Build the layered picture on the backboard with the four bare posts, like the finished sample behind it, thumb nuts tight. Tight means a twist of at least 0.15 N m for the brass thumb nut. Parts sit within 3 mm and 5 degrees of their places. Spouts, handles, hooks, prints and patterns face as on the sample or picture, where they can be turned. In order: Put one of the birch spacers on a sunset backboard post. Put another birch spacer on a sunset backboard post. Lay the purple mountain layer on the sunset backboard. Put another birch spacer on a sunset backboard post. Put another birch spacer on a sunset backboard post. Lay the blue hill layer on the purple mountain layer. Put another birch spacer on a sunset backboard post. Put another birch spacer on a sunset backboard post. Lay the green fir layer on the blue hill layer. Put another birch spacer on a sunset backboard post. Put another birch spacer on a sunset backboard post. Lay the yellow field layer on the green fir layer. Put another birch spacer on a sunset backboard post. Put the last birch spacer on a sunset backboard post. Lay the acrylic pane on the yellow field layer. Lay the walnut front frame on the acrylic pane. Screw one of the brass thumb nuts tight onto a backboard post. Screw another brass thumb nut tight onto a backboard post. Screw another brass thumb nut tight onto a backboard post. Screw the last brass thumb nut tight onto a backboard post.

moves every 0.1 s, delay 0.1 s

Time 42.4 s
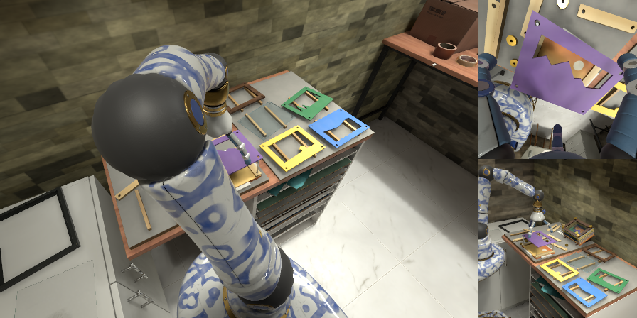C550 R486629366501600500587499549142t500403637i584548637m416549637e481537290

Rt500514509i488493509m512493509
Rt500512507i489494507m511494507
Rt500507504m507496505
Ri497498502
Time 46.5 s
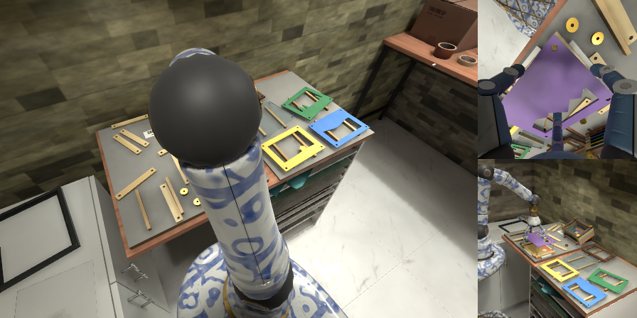C550 R482638360501600500430501572113t500435647i556532647m445532646e493533291

Rt500510501i486493501
Ri487494501m514493501
R500498500
R500496500
R500493500
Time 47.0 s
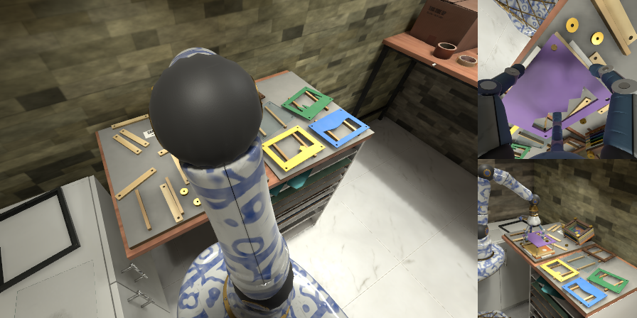C550 R482637360501600500430501572111t500436647i555531647m445531647e494533291

R500490500m514492501
R500490500
R500492500
R500495500
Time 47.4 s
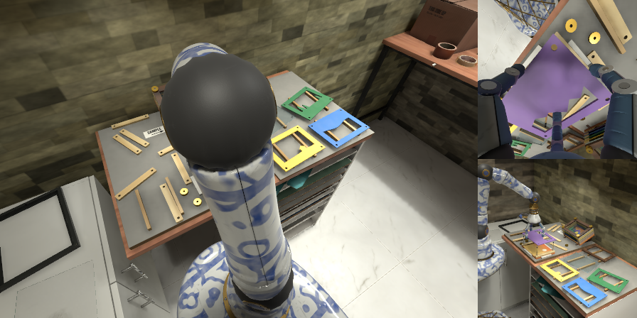C550 R482633360501600500430500572111t500436647i555531647m445531647e497532290

hold
hold
R500502499500501500500
R499504498500502499500
R499506498
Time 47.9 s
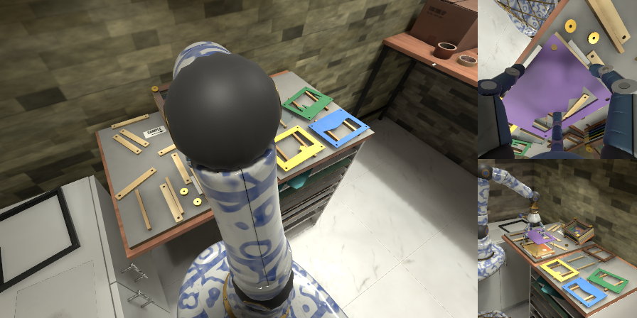C550 R482634360501600500431500572111t500436647i555531647m445531647e496532290

R499506498500502499500
R500504499
R500503499
hold
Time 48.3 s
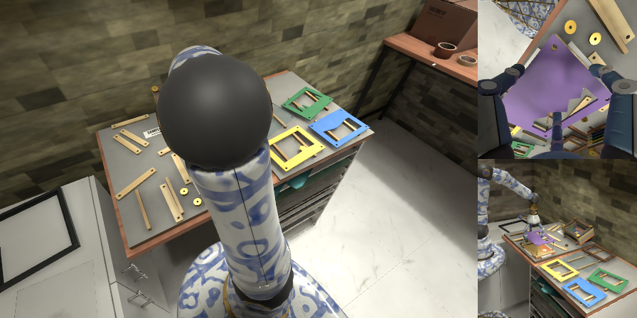C550 R482636359502600500433501574111t500436647i555531647m445531647e495533290

hold
hold
R499500501
R499502501
R500504500
